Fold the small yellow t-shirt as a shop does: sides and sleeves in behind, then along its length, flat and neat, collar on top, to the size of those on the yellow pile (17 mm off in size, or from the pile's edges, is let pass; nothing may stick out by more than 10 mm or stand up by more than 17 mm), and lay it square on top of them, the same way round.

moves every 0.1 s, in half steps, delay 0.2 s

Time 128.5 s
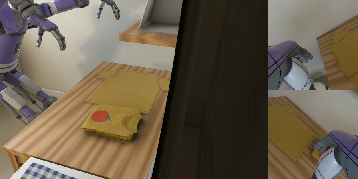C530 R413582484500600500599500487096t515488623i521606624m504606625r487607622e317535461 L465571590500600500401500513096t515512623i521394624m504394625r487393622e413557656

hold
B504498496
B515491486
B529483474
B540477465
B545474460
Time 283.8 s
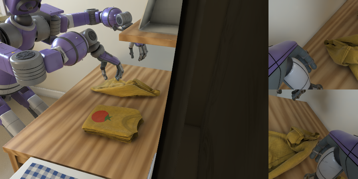C530 R477621489500600500594500534036t515522624i521572625m504573626r487573622e420578413 L508616542500600500420500560036t515479624i521428625m504427625r487427622e437576610

R473528572500464500500
R474530569500466500500
R475530567500468500500
R476530562502470499500
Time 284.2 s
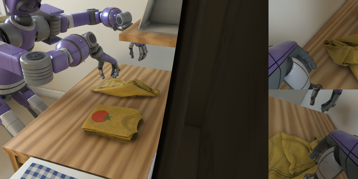C530 R471627504500600499582500557036t515522624i521572625m504573626r487573622e424582420 L508616542500600500420500560036t515479624i521428625m504427625r487427622e437576610

R478528557503472501500
R481528552501474502500e512510532
R486526542500480500500
R489526531500486500500
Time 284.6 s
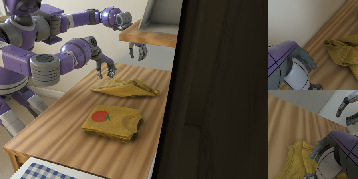C530 R466633517500600500568501573036t515522624i521572625m504573626r487573622e427585427 L508616542500600500420500560036t515479624i521428625m504427625r487427622e437576610

R493526519500492500500
R497522509
R499522504
R501522502502500499500
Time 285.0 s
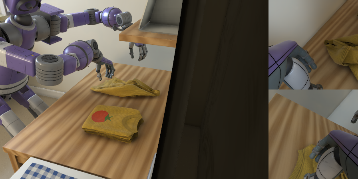C530 R464639522500600500562500578036t515522624i521572625m504573626r487573622e428588431 L508616542500600500420500560036t515479624i521428625m504427625r487427622e437576610

R500524500
R502524499501500497500
R503522501
R500518500
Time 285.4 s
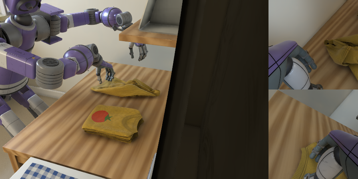C530 R464644523501600501562499578036t515522624i521572625m504573626r487573622e427592431 L508616542500600500420500560036t515479624i521428625m504427625r487427622e437576610

R498516501
R500512500502500499500
R501508502
R498504501
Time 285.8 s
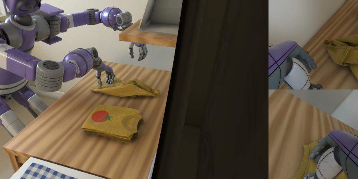C530 R464647523501600501562498578036t515522624i521572625m504572625r487573622e427594431 L508616542500600500420500560036t515479624i521428625m504427625r487427622e437576610

R496504501500498500500
R492504502500496500500
R489504504500494500500t501500500
R485504507500492500500
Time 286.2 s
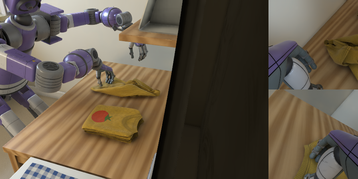C530 R464647523502600502561498579036t514521624i521572625m504572625r487573622e426595431 L508616542500600500420500560036t515479624i521428625m504427625r487427622e437576610

R482504508499492503500
R480504509499490503500e503494501
R478504509500490500500e503494501
R476504510500488500500t501499500
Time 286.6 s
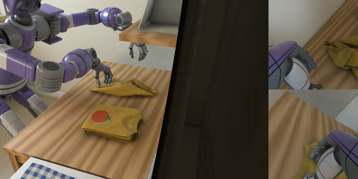C530 R460647525501600501556498583036t515522624i521572625m504572625r487573622e427594431 L508616542500600500420500560036t515479624i521428625m504427625r487427622e437576610

R476504510501488502500
R476504512501488502500
R475504512500488500500t502499501
R474504510498488501500
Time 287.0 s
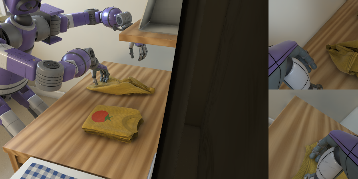C530 R456647527501600502549498587036t515521624i521572625m504572625r487573622e427594431 L508616542500600500420500560036t515479624i521428625m504427625r487427622e437576610

R478504509499488503500
R480504509501490502500
R480504509501490502500
R482504508500492500500
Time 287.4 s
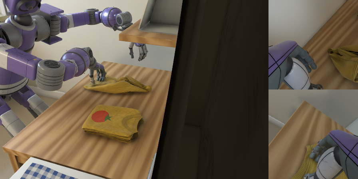C530 R451647529501600502542498591036t515521625i521572625m504572625r487573622e427593432 L508616542500600500420500560036t515479624i521428625m504427625r487427622e437576610

R485504507500494500500m501501500
R489504506501496502500t501500500
R492504502501496502500
R496504501
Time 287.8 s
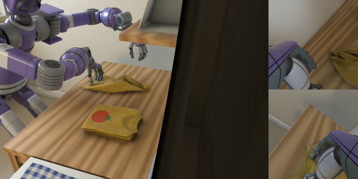C530 R448647530501600502537498593037t515521625i521572625m504572625r487573622e427594433 L508616542500600500420500560036t515479624i521428625m504427625r487427622e437576610

Rt501500499m500501500
hold
Rm499501501
hold
L497502499
L494502496500496500500
Rt500500501 L488504489500492500500
